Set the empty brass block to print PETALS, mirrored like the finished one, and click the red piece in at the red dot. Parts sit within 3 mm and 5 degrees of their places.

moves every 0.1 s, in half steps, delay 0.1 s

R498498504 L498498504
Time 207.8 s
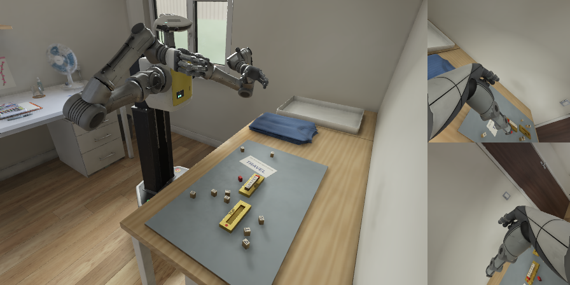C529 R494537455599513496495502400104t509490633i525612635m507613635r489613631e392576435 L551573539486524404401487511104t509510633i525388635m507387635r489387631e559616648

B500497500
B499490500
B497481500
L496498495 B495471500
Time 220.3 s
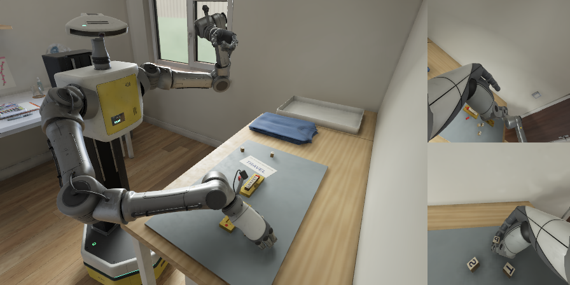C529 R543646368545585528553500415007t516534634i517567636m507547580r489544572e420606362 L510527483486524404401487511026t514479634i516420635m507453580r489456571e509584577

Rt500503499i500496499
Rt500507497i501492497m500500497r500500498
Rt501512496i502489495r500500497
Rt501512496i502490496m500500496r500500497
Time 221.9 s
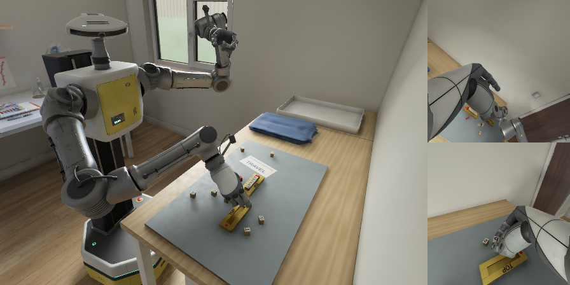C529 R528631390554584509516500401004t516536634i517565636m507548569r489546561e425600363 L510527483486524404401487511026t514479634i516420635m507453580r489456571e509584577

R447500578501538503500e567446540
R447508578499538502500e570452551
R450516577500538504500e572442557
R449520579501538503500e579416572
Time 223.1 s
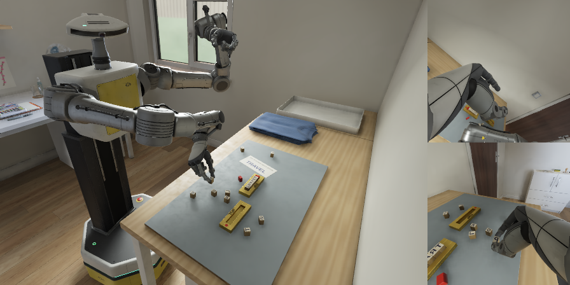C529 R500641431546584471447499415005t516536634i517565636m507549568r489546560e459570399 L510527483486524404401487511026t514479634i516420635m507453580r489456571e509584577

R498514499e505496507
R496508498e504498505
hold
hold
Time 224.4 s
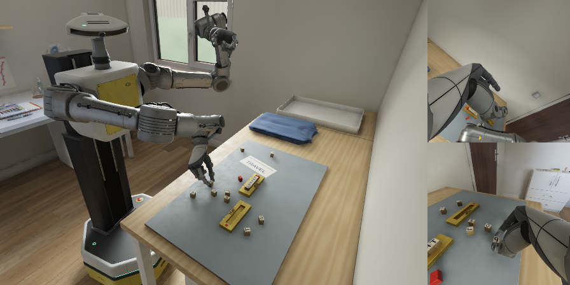C529 R499646431545585471447500415006t516535634i518565636m507549568r489546560e460568401 L510527483486524404401487511026t514479634i516420635m507453580r489456571e509584577

R498500499t500499500i500501500
Ri500501500
Rt499495500i499505500m500500501r500500501
Rt499494500i499507500m500500502r500498505
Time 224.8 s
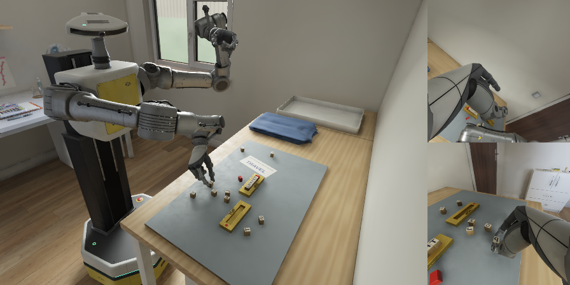C529 R499646431545585471447500415008t516534634i517567636m507549568r489546560e460568401 L510527483486524404401487511026t514479634i516420635m507453580r489456571e509584578

Rm500499508r500497507
Rm500499505r500497507
R498494499t500500499i500499500m500499508r500500506
R498476499t500497500i500502500m500500506e502474508
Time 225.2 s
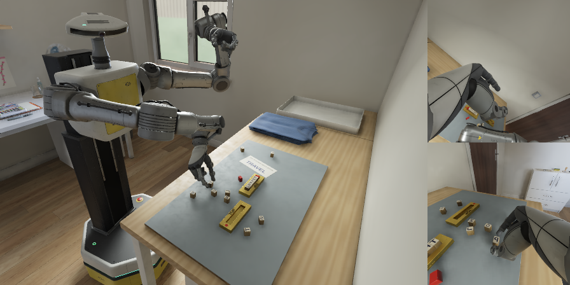C529 R499646431545585471447500415017t515528634i516574636m507547574r489543567e460568401 L510527483486524404401487511026t514479634i516420635m507453580r489456571e509584578

R495458497t499494500i500505499r500501503e499446506 L496500498
R484450483t499493500i500506499e492430498 L493516492503494499500
R474452464m500500501e482414488 L487536482508488498500
R461458438e471408478 L480560469514482496500
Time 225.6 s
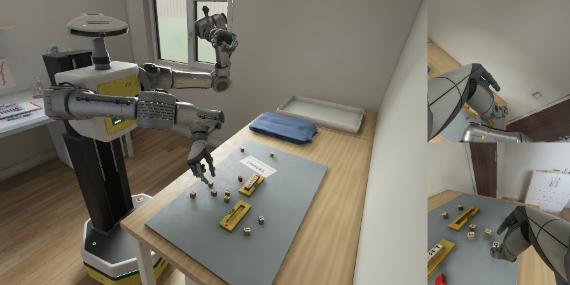C529 R498639430545585471447500415023t514523634i517578635m507547579r489544571e460558401 L510529483487525404401487510026t514479634i516420635m507453580r489456571e509584577

R448464420e458416459 L478580461516476495500
R441468412e448440440 L477588458518472496500
R441474412e441458428 L477590458519472499500
R441484412 L477590458521472500500e515460463
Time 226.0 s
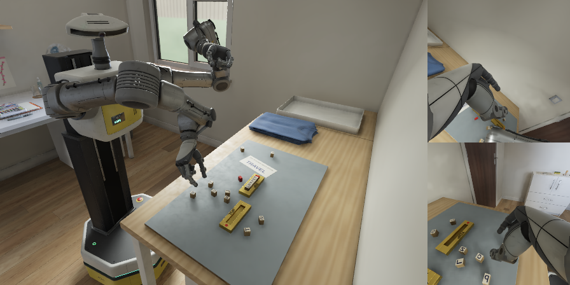C529 R488631415546584472447500415026t514521634i517580635m507547580r489544571e451540392 L507545475504535406401490492026t514479634i516420635m507453580r489456571e510582575

R442490413 L477588458520472501500e515432460
R442480413 L477588458520474501500e515424447
R442468414 L477588458520474501500e515432422
R442460414 L477588458520474504500e510436401
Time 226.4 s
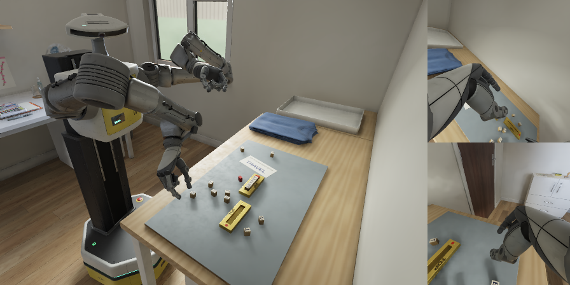C529 R476628395545585472447500415026t514521634i517580635m507547580r489544571e436534377 L504566467523547415405492470026t514479634i516419635m507453580r489456571e513571566

R442456414 L478592456521472507500e507440390
R442454414 L478590456521472507500e496422384
R443456415 L479590459520472506500e484418381
R443456415e374496451 L481590460519472508500e475440378
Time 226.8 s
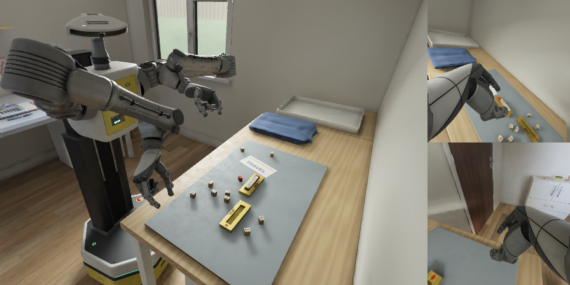C529 R464619377545585472447500415026t514521634i517580635m507547580r489544571e413526363 L500586457537558428413494451026t514479634i516419635m507453580r489456571e514556542

R442456417 L482592461519472510500e473470381
R443454415 L482592461518472512500e468490385
R444454418 L482592461518474512500e463498392
R444454418 L482590461516474513500e457500398
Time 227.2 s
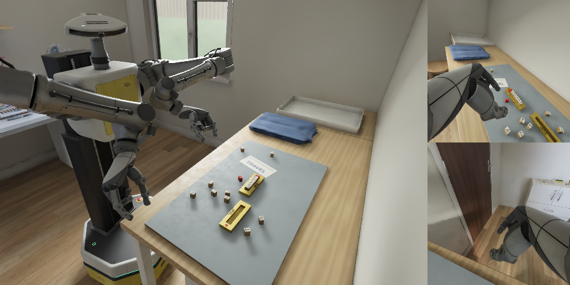C529 R452609357545585472447500415026t514521634i517580635m507547580r489544571e383525354 L497607449547569445425497433026t514479634i516419635m507453580r489456571e508547516

R445456421 L482590461515474515500e453506402
R455464435 L482590461515474515500e450510407
R469474456 L484586462513474514500e449516416
R485486481 L489570469510480512500e459518437
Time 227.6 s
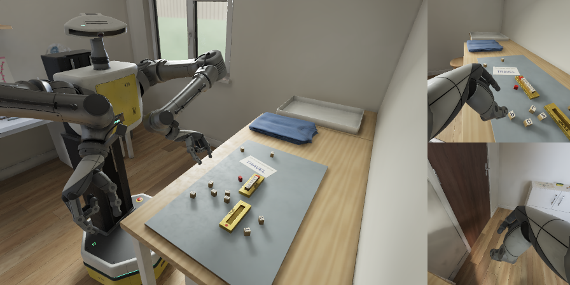C529 R441601340545585472447500415026t514521634i517580635m507547580r489544571e356531352 L493627440550579463441500420026t514479634i516419635m507453580r489456571e498548494

L492548480506486510500e477526463
L497522494e491518484
R500496504 L497506501
hold
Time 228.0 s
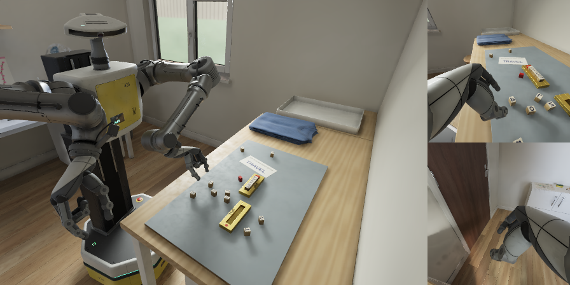C529 R439600338545585472447500415026t514521634i517580635m507547580r489544571e352533352 L492639435548583473451501413026t514479634i516419635m507453580r489456571e492553484

hold
hold
hold
R502498505 L500498504
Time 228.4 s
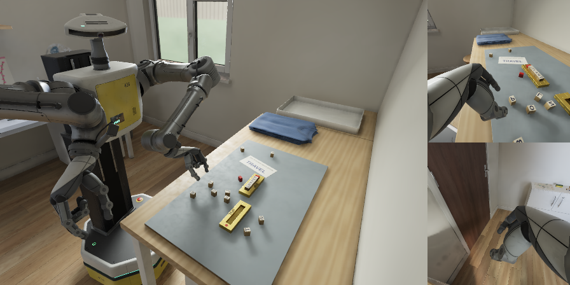C529 R439599337545585472447500415026t514521634i517580635m507547580r489544571e351533352 L492639435548583473450500413026t514479634i516419635m507453580r489456571e492553484

R503496506 L500496504
hold
hold
hold
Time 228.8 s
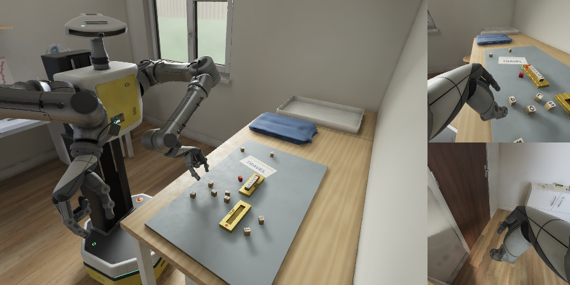C529 R439599338545585471447500415026t514521634i517580635m507547580r489544571e352532352 L492639436548584473450500413026t514479634i516419635m507453580r489456571e492552484

L514508494t501497500i500503500
R498498504 L528518486500498500500t501495500i500505500
L533526486
L527526487t501496500i500505500
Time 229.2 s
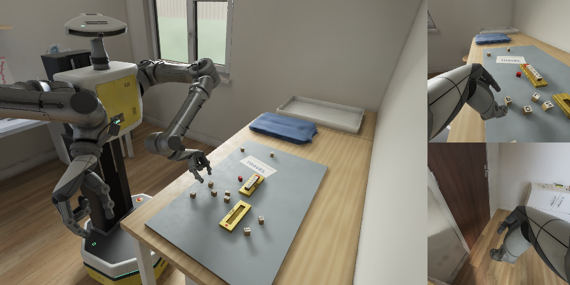C529 R439599338545585471447500415026t514521634i517580635m507547580r489544571e352532352 L496642433548584473451500413022t514476634i517423635m507453580r489456571e492554484

L518520492t501497500i500505500
L508512498i500505500
L502506501t501497500i500505500
Lt501497500i500505500
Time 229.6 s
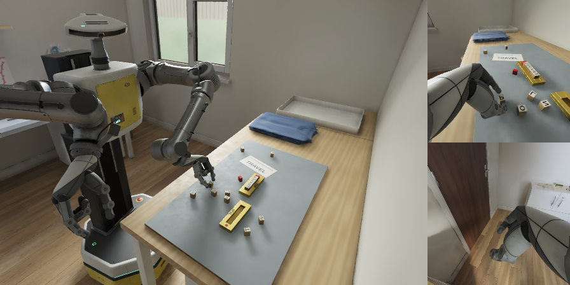C529 R439599338545585471447500415026t514521634i517580635m507547580r489544571e352532352 L500646432548584473451500413016t515473634i517428636m507453580r489456571e492558483

Lt501497500i500505500
Lt500497500i500505500
Lt500497500i500506500
Lt500497500i500506500
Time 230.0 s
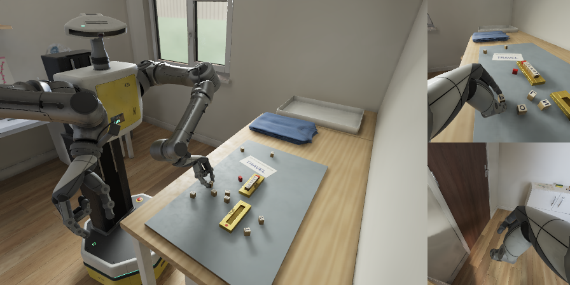C529 R439599338545585472447500415026t514521634i517580635m507547580r489544571e352532352 L500646431548584473451500413009t515469634i517434636m507453580r489456571e492558483

Lt501497500i501506500
Lt500499500i501503499
Lt500494498i501506497m500500499r500500498
Lt501489497i502510496m500500496r500500497
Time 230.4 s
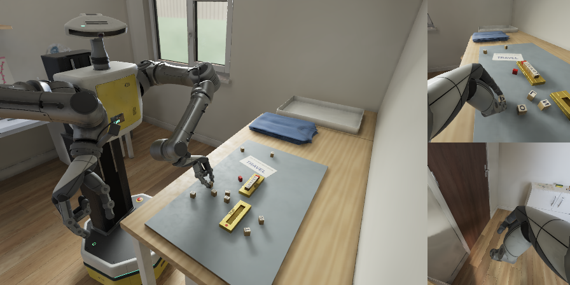C529 R439599338545585471447500415026t514521634i517580635m507547580r489544571e352532352 L499646431548584473451500413007t515469634i517437636m507453580r489456571e492558483

L499494502t501488496i501510496r500500497
L498476504t501489497r500500497
L499458502500502500500t501489498i501510497m500500497r500500497
L503450499501508498500t501489498m500500497r500500497
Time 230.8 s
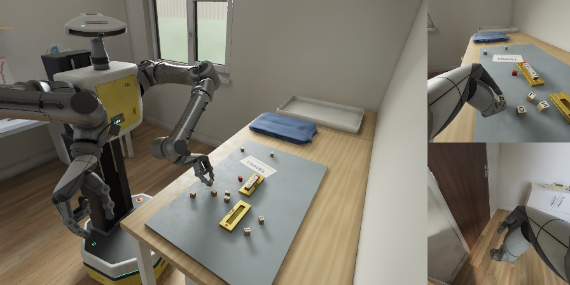C529 R439599338545585472447500415026t514521634i517580635m507547580r489544571e352532352 L499644431548584473451500413005t516467634i517438635m507453576r489456568e492556484

L508452493501514498500t501489498m500500497r500500497
L516458488501524498500t501490497i502511496m500500497r500499497
L522466484502534496500
L525480484502536496500t501490497m500500497r500499497
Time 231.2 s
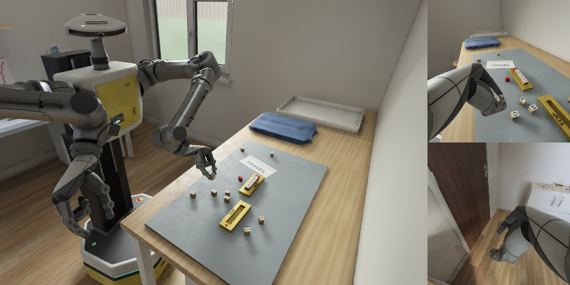C529 R439599338545585472447500415026t514521634i517580635m507547580r489544571e352532352 L502634429545583467439502421006t516467634i517438635m507453573r489456564e493548487

L523490483502536496500
L523496483501538498500t501489497i501510497m500500497r500499498
L525496484501538498500
L526496482502536496500
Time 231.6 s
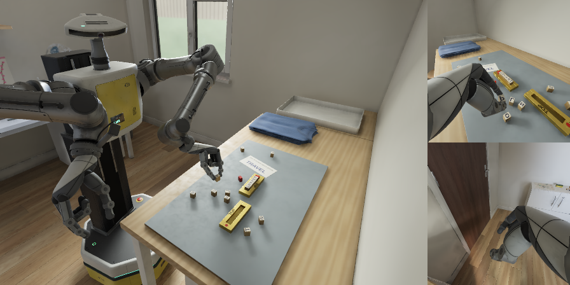C529 R439599338545585472447500415026t514521634i517580635m507547580r489544571e352532352 L507632424536583457419504441006t516467634i517438635m507452570r489455561e495543491

L526498482500536496500t501489497m500499498r499499499
L524498481500538496500
L525498484499538497500
L525498484499536497500
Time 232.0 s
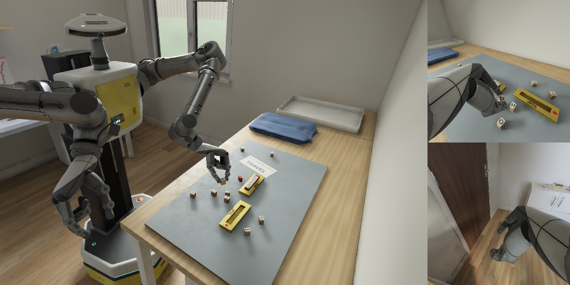C529 R439599338545585472447500415026t514521634i517580635m507547580r489544571e352532352 L512632419525583450406508466006t516467634i517438636m507451568r489454560e498540497

L526498482499536497500
L526498480499536497500
L526498482499536497500
L526498482497538496500
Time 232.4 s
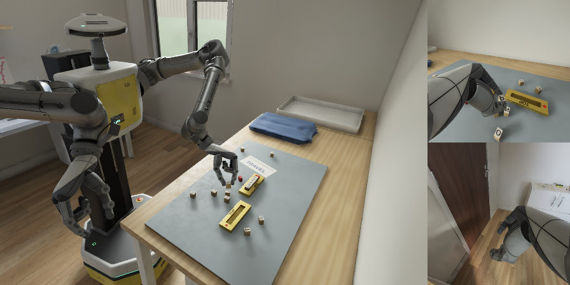C529 R439599338545585472447500415026t514521634i517580635m507547580r489544571e352532352 L517632414512583446401509492006t516467634i517438636m507451567r488454560e501540504

L524498481497538496500
L526498482497536496500e510504519
L526496480497536496500
L526496480497536496500
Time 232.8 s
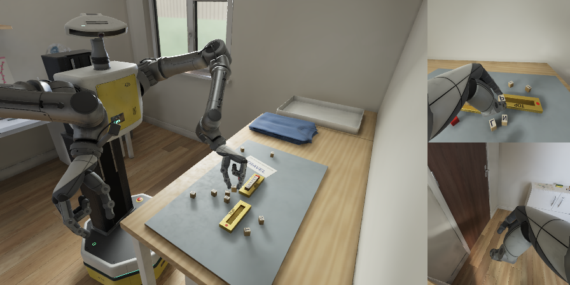C529 R439599338545585471447500415026t514521634i517580635m507547580r489544571e352532352 L522632409499583444403512520006t516467634i517438636m507451567r488454560e504540510

L526500480497538496500
L526508480497538496500
L526516482496534498500
L521522486498528499500
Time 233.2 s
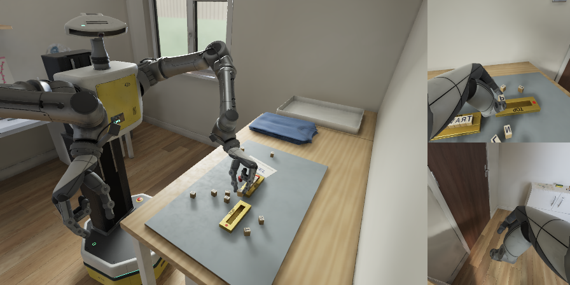C529 R439599338545585471447500415026t514521634i517580635m507547580r489544571e352532352 L528633405486582445413515546006t516467634i517438636m507451567r488454560e505542511

L515520490498520499500
L507510495498510499500
hold
hold
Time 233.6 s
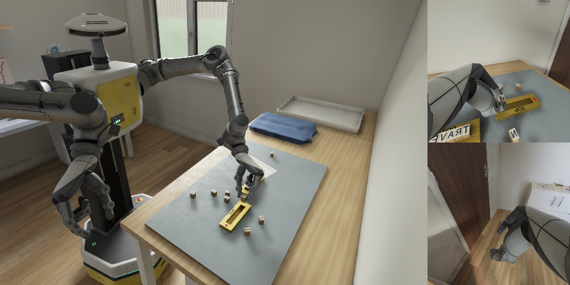C529 R439599338545585472447500415026t514521634i517580635m507547580r489544571e352532352 L530637402479582447419516557006t516467634i517438636m507451567r488454560e505546509

hold
L491502495498498499500
R499498502 L488506489
L490512493499498497500
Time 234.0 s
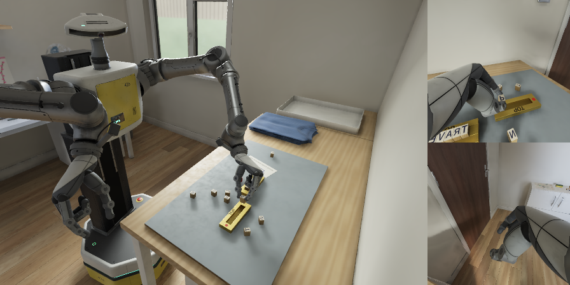C529 R439599338545585471447500415026t514521634i517580635m507547580r489544571e352532352 L529638401480582446419517556006t516467634i517438636m507451567r488454560e506547509

L497516501
L501518507
L502516505
L498512504
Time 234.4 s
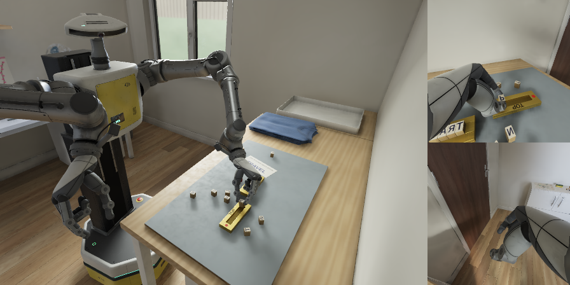C529 R439599338545585472447500415026t514521634i517580635m507547580r489544571e352532352 L529641401481582446419518555006t516467634i517438636m507451567r488454560e507551509

L496508503
L497502505
L495500504501500503500
L496502503506500510500
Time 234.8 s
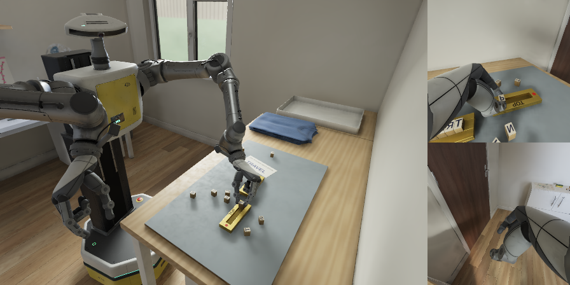C529 R439599338545585472447500415026t514521634i517580635m507547580r489544571e352532352 L529643401481582446418517555006t516467634i517438636m507451567r488454560e507553510

L500504500510500515500
L504502497513500518500
L506500497514500516500
L505496498509500509500
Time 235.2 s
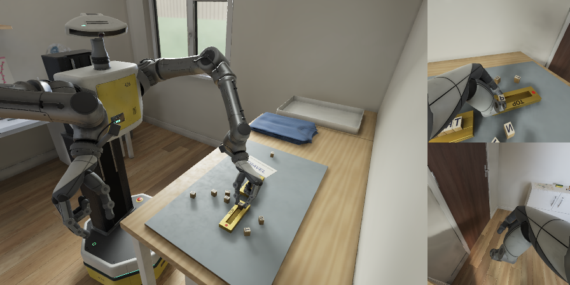C529 R439599338545585471447500415026t514521634i517580635m507547580r489544571e352532352 L529644401471583452417504556006t516467634i517438636m507451567r488454560e500545498

hold
hold
hold
hold
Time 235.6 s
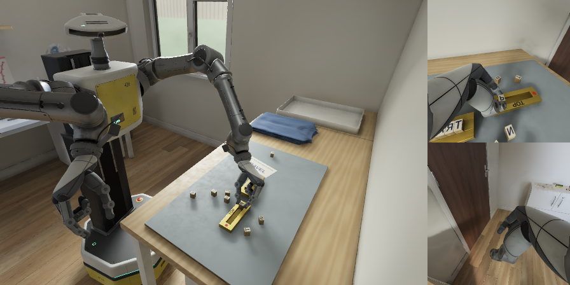C529 R439599338545585471447500415026t514521634i517580635m507547580r489544571e352532352 L530644401469583454417500556006t516467634i517438636m507451567r488454560e494542491

hold
L496498503
L495498504
hold
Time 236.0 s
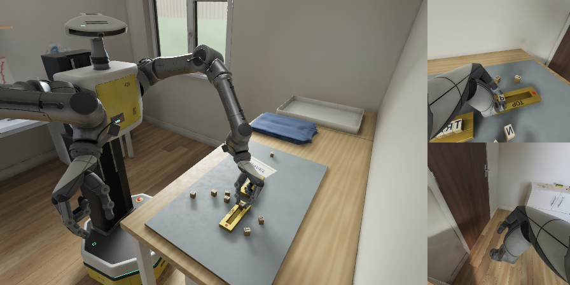C529 R439599338545585472447500415026t514521634i517580635m507547580r489544571e352532352 L529644400469583454417500556006t516467634i517438636m507451567r488454560e494542490

hold
hold
L498500504t501492498i501508497
L499502506501500498500t500497499i500503499
L501502507t500501500i500499500
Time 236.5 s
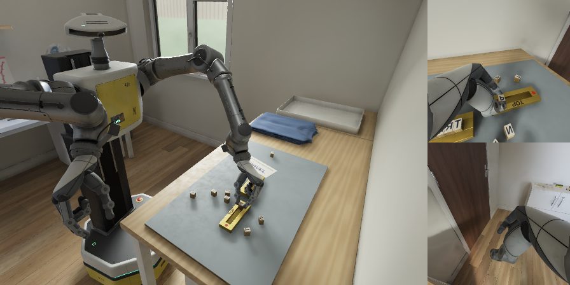C529 R439599338545585472447500415026t514521634i517580635m507547580r489544571e352532352 L529644401469583454417500556006t516467634i517438636m507451567r488454560e494542491

L501500507
Lt500501500i500499500
Lt500501500
Lt499504500i499497500
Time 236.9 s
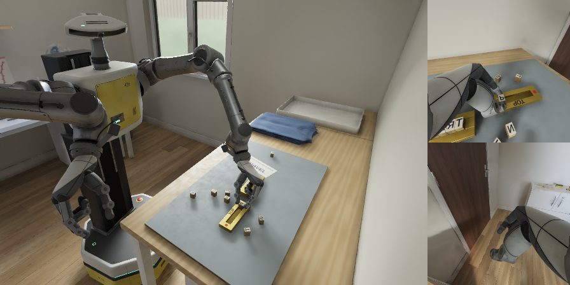C529 R439599338545585471447500415026t514521634i517580635m507547580r489544571e352532352 L529645401470584455417500556008t516468634i517436636m507451567r488454560e494542491

Lt499508500i499491499m500501503r500501503
Lt498510500i499489499m500501505r500501506
Lt498510501i499493500m500501509
L498496504t499509501i500498500r501501506
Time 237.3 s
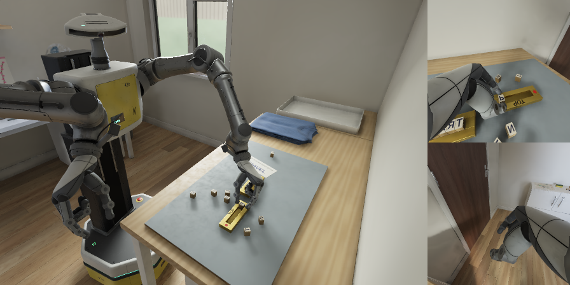C529 R439599338545585472447500415026t514521634i517580635m507547580r489544571e352532352 L529645401470584455417500556016t515472633i516428635m507452570r488455563e494542491

L498476504t499504500i500497500m500500503r501501505
L501456507t499503500i500495500m499500502r501502504
L505448516498502495500t500501500m499500502r500501503
L510452528495506488500t500499500i500497500
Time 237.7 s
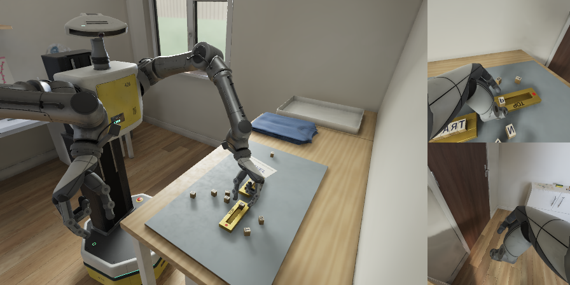C529 R439599338545585472447500415026t514521634i517580635m507547580r489544571e352532352 L530641402470584455417501556026t513481634i516423635m507453576r489456570e493538491

L518460546491512479500m500500502
L526468562487518473500t500498500m500500502
L530474566489520469500m500500502
L529482565490518468500t500499500
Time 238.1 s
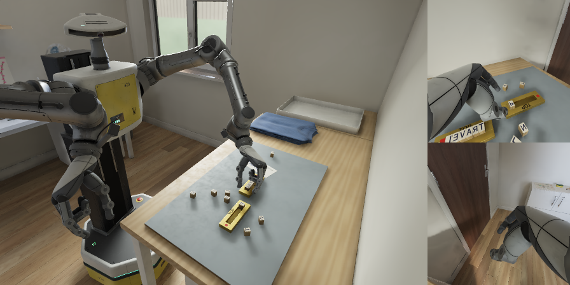C529 R439599338545585472447500415026t514521634i517580635m507547580r489544571e352532352 L533632410479585452423515562027t514480634i516420635m507453579r489456571e504537512

L526490562492518468500
L528496562494520469500e529558602
L530498563496520469500e521552588
L530500566499520468500e511540576
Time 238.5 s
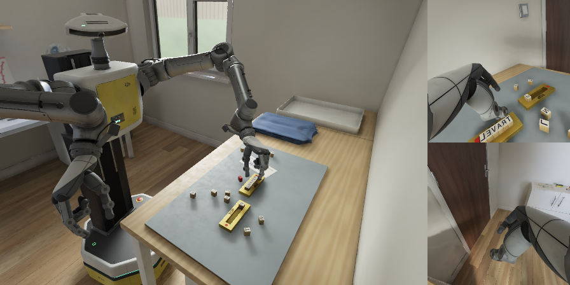C529 R439599338545585472447500415026t514521634i517580635m507547580r489544571e352532352 L540630423493586450439536571027t514479634i516420635m507453580r489456571e512547536

L529500565501520469500
L528500562503520470500
L526498562505520469500
L526498562507520470500
